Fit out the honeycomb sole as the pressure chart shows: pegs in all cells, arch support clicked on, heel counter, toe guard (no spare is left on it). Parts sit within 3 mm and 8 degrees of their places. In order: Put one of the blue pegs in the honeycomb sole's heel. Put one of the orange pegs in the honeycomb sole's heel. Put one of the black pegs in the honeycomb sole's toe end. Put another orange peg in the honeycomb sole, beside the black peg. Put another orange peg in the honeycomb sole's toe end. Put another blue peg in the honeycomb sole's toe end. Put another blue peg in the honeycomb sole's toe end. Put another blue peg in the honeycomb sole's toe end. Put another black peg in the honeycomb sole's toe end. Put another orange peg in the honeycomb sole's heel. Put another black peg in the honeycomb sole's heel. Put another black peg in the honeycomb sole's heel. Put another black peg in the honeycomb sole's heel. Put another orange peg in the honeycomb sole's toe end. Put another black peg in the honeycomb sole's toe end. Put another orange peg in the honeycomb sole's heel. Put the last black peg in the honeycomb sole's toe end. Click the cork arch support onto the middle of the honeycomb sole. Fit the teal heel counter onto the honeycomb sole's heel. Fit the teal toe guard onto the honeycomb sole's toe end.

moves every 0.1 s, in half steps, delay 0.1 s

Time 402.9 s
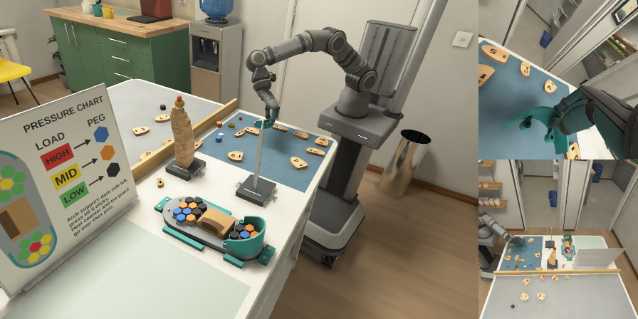C535 R536619487500600499548499412000t513532604i519544606m503544605e591559541

R554402432498538500500
R548420439498530500500
R537440453
R526458465
R515474479
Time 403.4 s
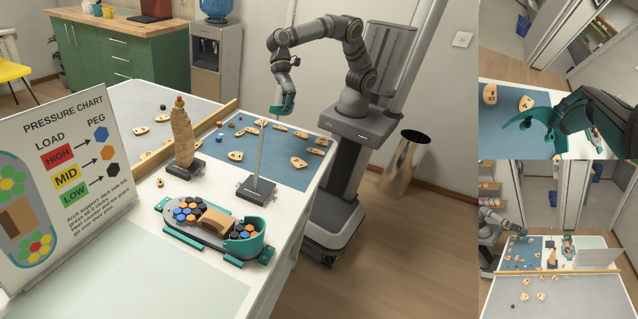C535 R546601475500600499526499403000t513532604i519544606m503544605e602549541

hold
hold
hold
hold
hold
B500503497
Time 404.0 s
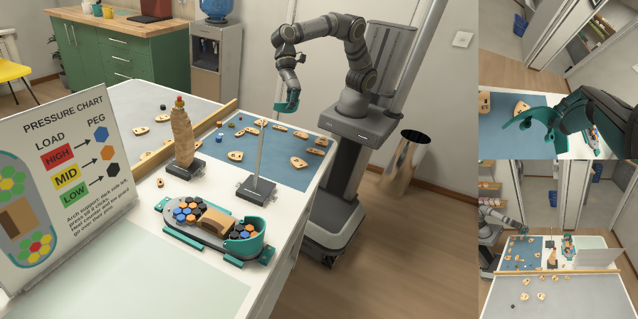C535 R548598472500600498525498403000t513532604i519544606m503544605e604548540

B500510491
B500518483
B499525476
B499532470
B500539464
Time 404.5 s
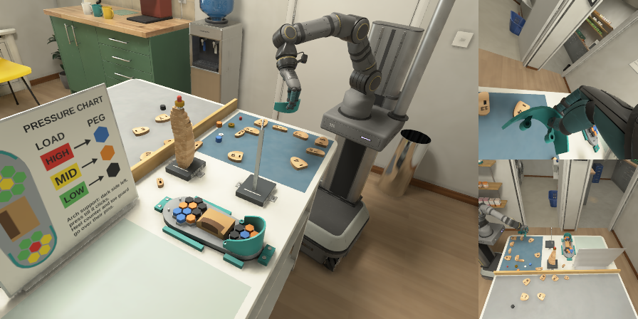C535 R548598473500600498520498402000t513532604i519544606m503544605e607548538

B501545458
B501550452
Rt501508498i498493497 B501555447
B501560443
R500500498 B501565439
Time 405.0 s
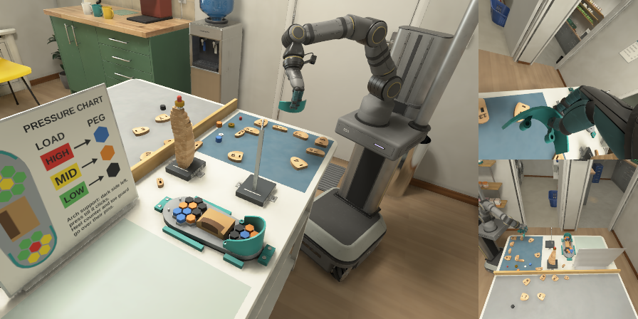C535 R552598474500600498504498400000t513532604i518544606m503544605e621548529

B501568436
B502570434
B502572432
B502573430
B502573430
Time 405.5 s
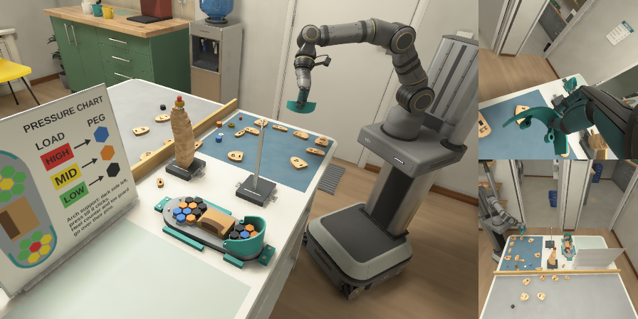C535 R557598474499600498480498402000t513532604i517544606m503543605e637548511

B502573431
B502572432
B502570434
B502567436
B502564440
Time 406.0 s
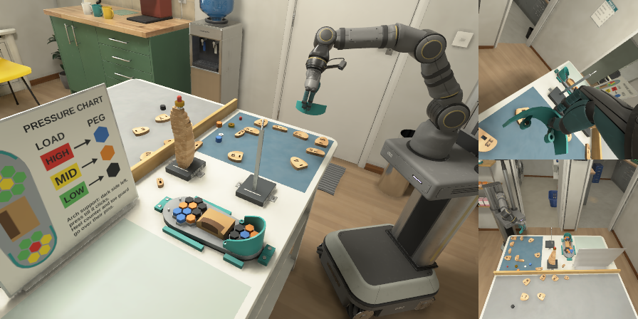C535 R563598473499600499456498410000t513532604i517544606m503543605e650548489

B501560444
B501555448
B500550452
B500544458
B500537465
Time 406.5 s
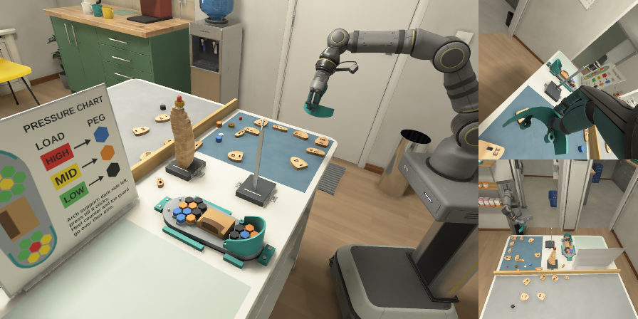C535 R567598472499600499439498421000t513532604i517544606m503543605e655548469

B500531471
B500524477
B500517484
B500509491
B501504496
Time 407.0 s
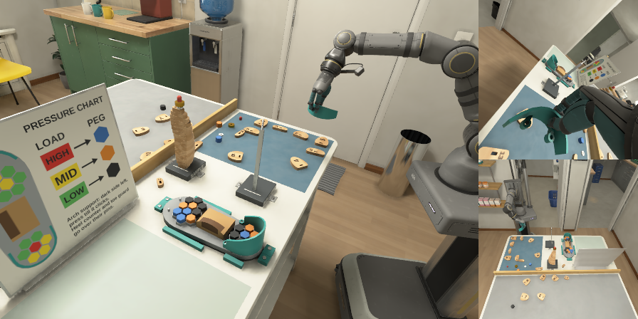C535 R569598470499600499431498428000t513532604i517544606m503543605e657548459

B504507496
B508515493
B513523488
B518531483
B522538479
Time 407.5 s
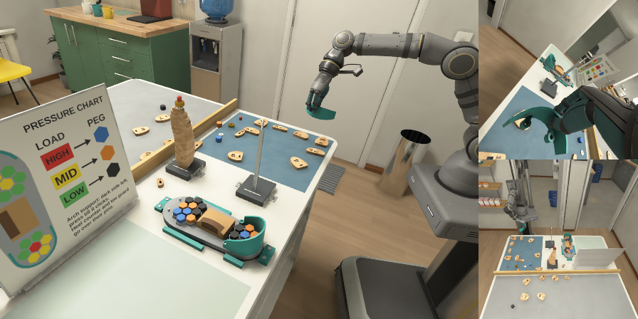C535 R567597468498600499429498429000t513532604i517544606m503543605e653548455

Rt500508497i500494497 B526545476
B529550472
B532555470
B534558468
B535560467
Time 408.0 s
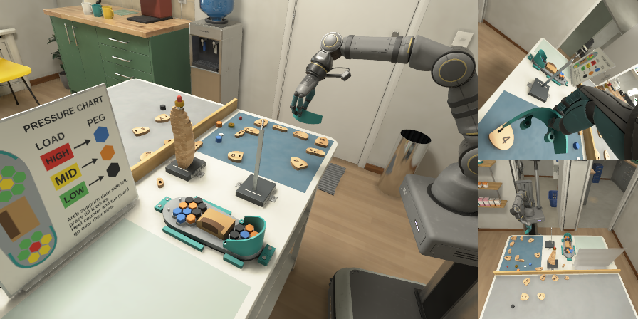C535 R552598459498600499423498436000t512532604i517544605m503543605e637548437

B535560467
B535560467
B535558467
B533556469
B530552471
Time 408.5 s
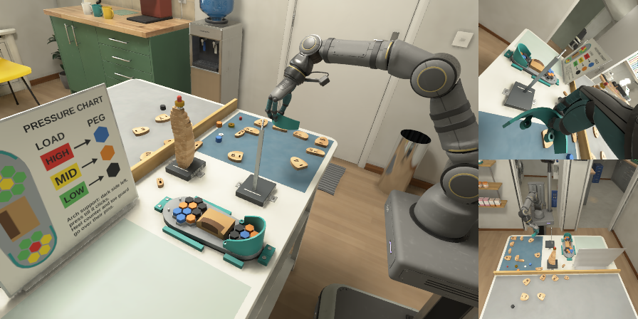C535 R533598449498600500416498446000t512532604i517544605m503543605e614548417

B527547474
B524541478
B520534482
B515526485
B510518489
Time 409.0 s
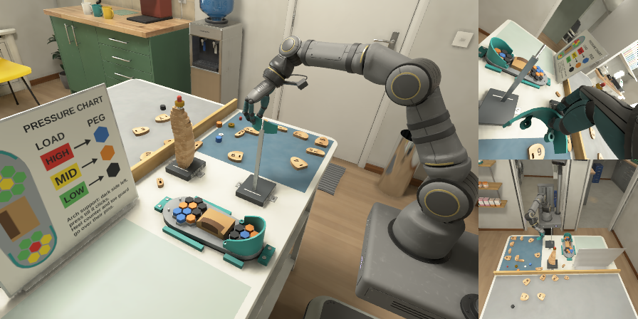C535 R517598443498600500411499454000t512532604i517544605m503543605e596548404

B505510495
hold
hold
hold
hold
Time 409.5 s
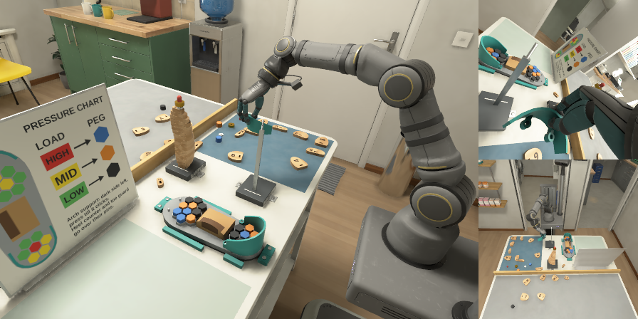C535 R514598442498600500410498456000t512532604i517544605m503543605e592548402

hold
R507500516
R511500531
R518500549
R522500558
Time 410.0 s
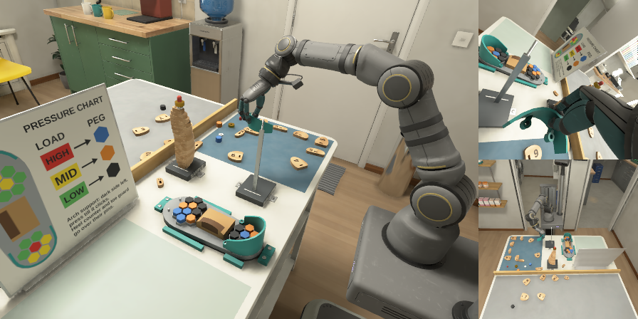C535 R515598445498600500410498456000t512532604i517544605m503543605e592549402

R521500554
R515500542
R510500527
hold
hold
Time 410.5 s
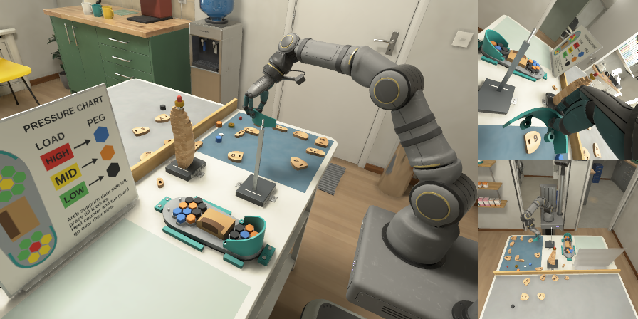C535 R518598453498600499410498456000t512532604i517544605m503543605e591553408

hold
hold
B501501499
B506508497
B513520492
B519529489
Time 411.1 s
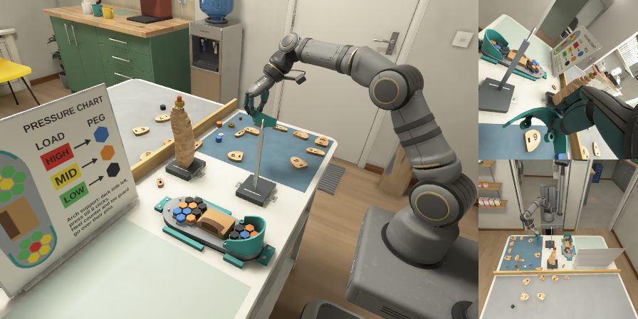C535 R518598454498600499410498456000t512532604i517544605m503543605e590553408

R493500494 B520529489
B514520492
hold
hold
hold
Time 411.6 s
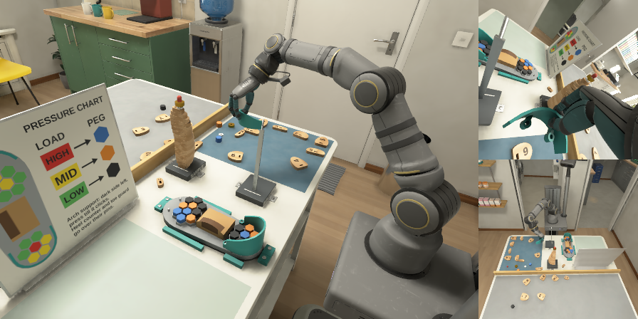C535 R507598450499600500409499459000t512532604i517544605m503543605e579553402

hold
hold
hold
hold
R487498487500502500500t501509497i500495498
R472496469500506500500
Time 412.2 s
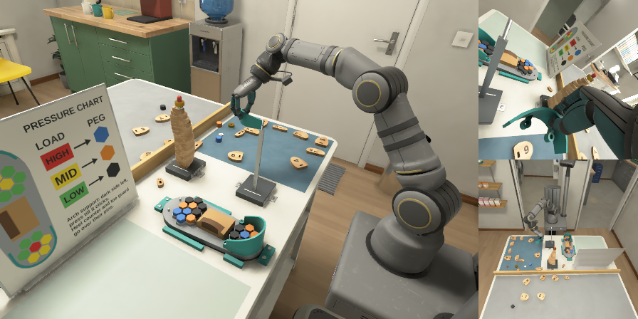C535 R508598450498600500409498459000t512532604i517544605m503543605e579553402

R453494446500518500500
R438492431500530500500
R430492421502540500500
R428492420502546502500
R430496421502550502500
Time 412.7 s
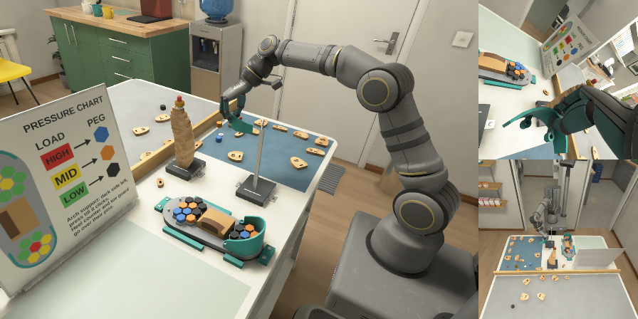C535 R500597441499600500404499471000t513532604i518544605m503543605e579549395

R431504423502552502500
R431512423502552502500
R431522425502550502500
R432532427502550502500
R436542430502552502500
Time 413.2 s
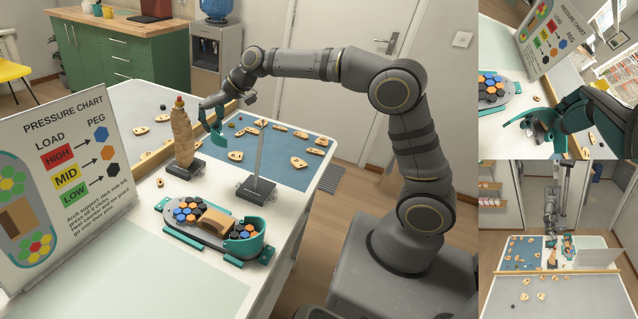C535 R486598426498600502400498505000t513532604i518544605m503543605e578544384

R439550433502552500500
R441558434502552500500
R443560436502552500500
R442562438502552502500
R444564440502550502500
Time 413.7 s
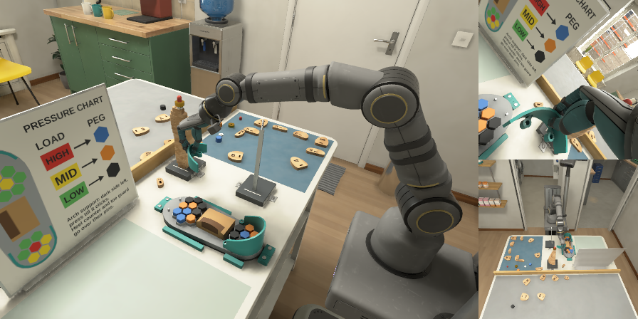C535 R474608413499600503408498538000t513532604i518544605m503543605e570547374

R447570443503548503500
R456574451502538500500
R466574462502528500500
R477562474
R487548487
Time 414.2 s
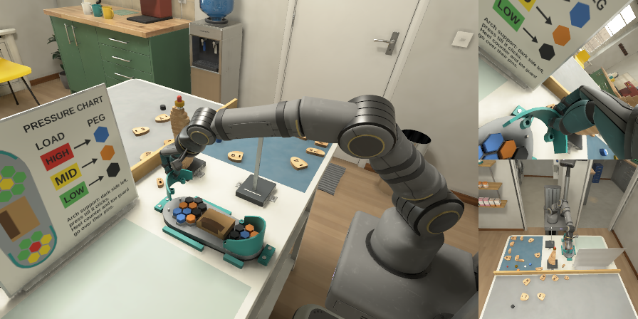C535 R464622402500600504423497563000t513532604i518544605m503543605e558557362

R495530495
R498516500500502502500
hold
hold
hold
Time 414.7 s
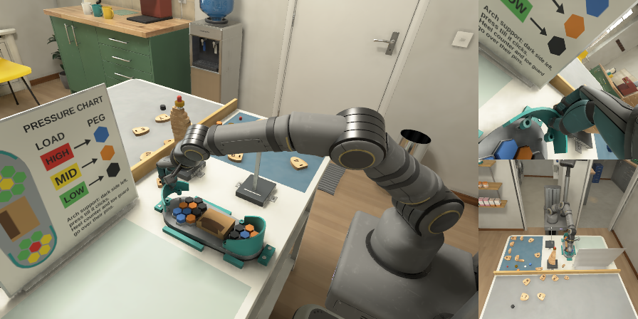C535 R462628401499600504425497566000t513532604i518544605m503543605e556560360

hold
hold
R502498500
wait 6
R501498504
hold
hold
hold
hold
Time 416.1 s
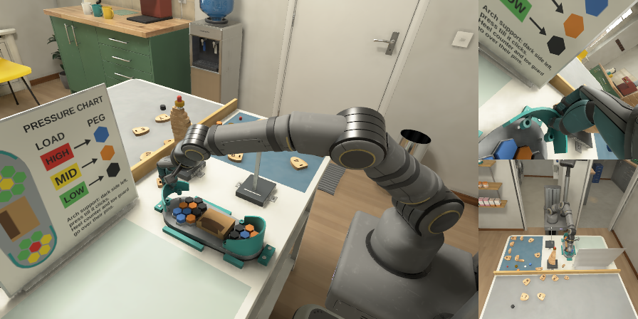C535 R462628401499600504425497566000t513532604i518544605m503543605e556560360

R502506502
R499512504500498498500
R499516504
R499514504
R502512502
R502508500
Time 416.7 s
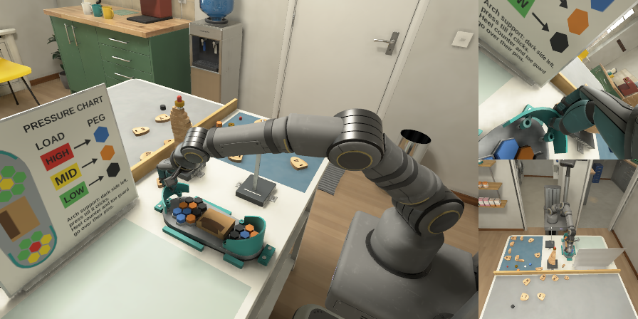C535 R462631401500600504425497566000t513532604i518544605m503543605e555561360

hold
hold
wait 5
R500500502498500500500
R500500500498502502500
R500502500
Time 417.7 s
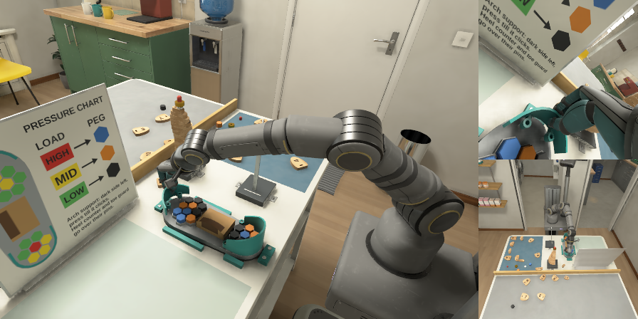C535 R462631401500600504424497565000t513532604i518544605m503543605e555561360

R500504500
R502506502498500500500t502509497
R502506502
R502506502
R500506500
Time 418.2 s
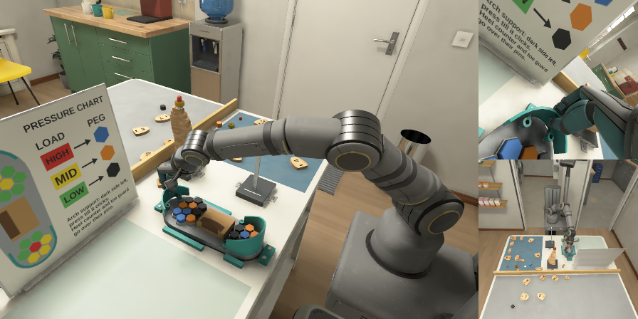C535 R462633401500600503425498566000t513532604i518544605m503543605e555561361

R500506500
R500506500
hold
hold
hold
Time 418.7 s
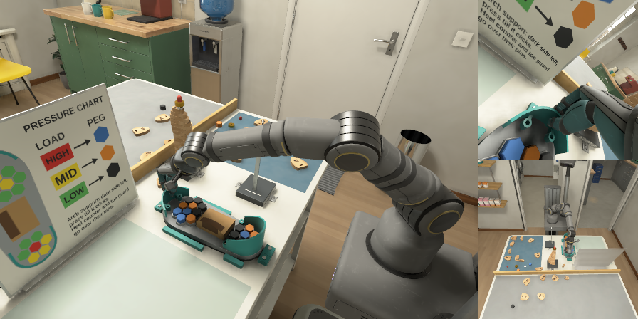C535 R462634401500600503425498566000t513532604i518544605m503544605e554562361

R502500502
hold
hold
R504500501503500507500
R506502499506500512500
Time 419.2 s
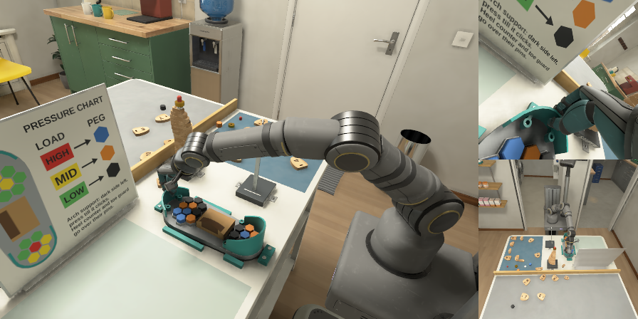C535 R462634401500600503425498566000t513532604i518544605m503544605e554562361

R506502499506500512500
R504504501
R502502500501500504500
R502502502t501506499i499496499
Rt500502500i500499500m500499500
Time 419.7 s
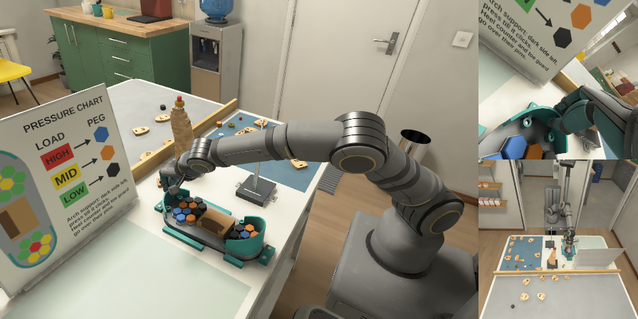C535 R463635401495600505425492566000t513532604i518544605m503544605e555561358

Rt500499500i500501500m500501500
Rm500501500
Rt500498499i500502499m500502499
Rt500497500i500502500m500503500
Rt500494500i500507500m500507500
Rt500491500i500510500m500511500
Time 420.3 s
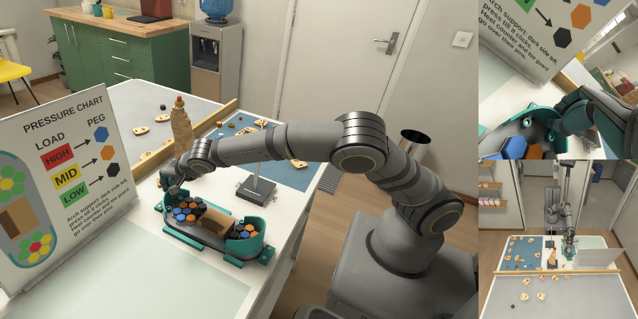C535 R463635401494600505425492566004t513530604i518547605m503546605e555561358

Rt500494500
hold
hold
hold
hold
hold
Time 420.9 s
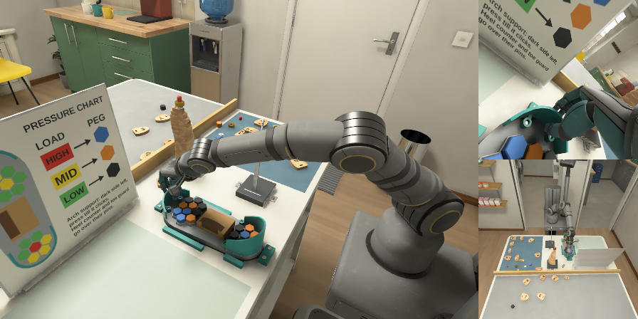C535 R463635401494600505425492566022t513522604i518557605m503557605e555561358

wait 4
R500496502
R498478502497500493500
R495456503494500488500
R504424501494496488500
R517400498495492493500
R545394492497484497500
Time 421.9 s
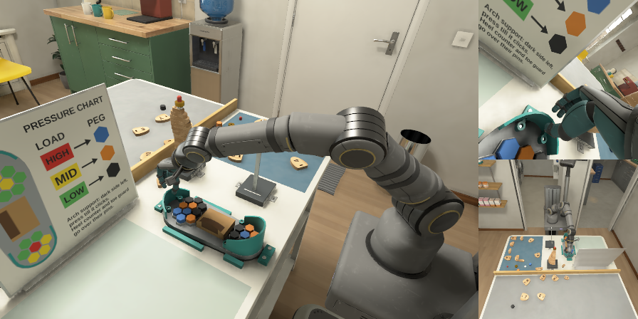C535 R463628401499600503424497565022t513522604i518557605m503557605e556560360

R573402484497476497500t500497500i500503500m500503500
R599426477496472499500t500491500i500509500m500509500
R619448471496468499500t500486500i500514500m500514500
R625468471496468499500t500482500i500517500m500517500
R623478470497470497500t500481500i500518500m500517500
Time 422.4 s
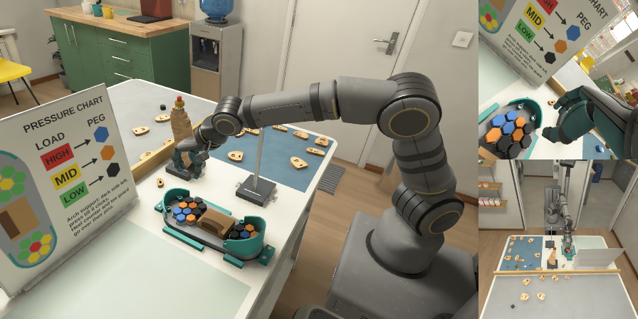C535 R478612397499600501415498552042t513513604i518567605m503567605e572545363

R609486473498476498500t500481499i500515500m500518500
R592490475498484498500t500485499i500513499m500514500
R569494483498490498500
R550496489
R530496494
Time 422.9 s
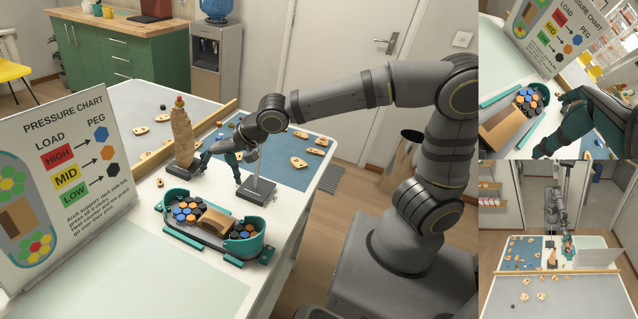C535 R497609392499600500409499541081t513490603i518589604m503589606e593536367

hold
hold
hold
hold
hold
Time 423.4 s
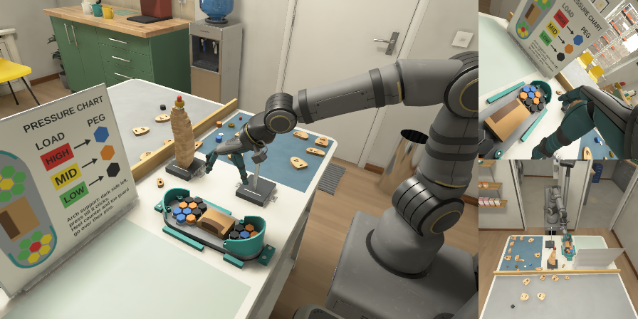C535 R500609391500600500408500540081t513489603i518589604m503589605e597535367

hold
hold
hold
hold
hold
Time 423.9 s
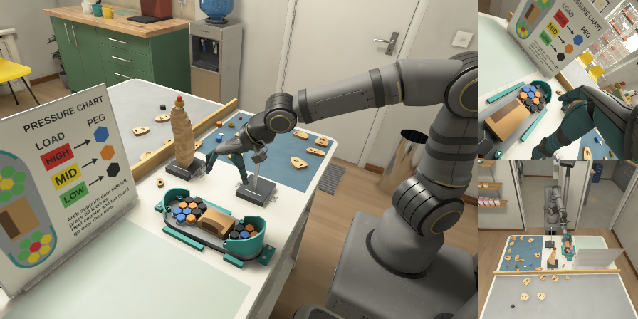C535 R500609391500600500408500540081t513489603i518589604m503589605e597535367

done
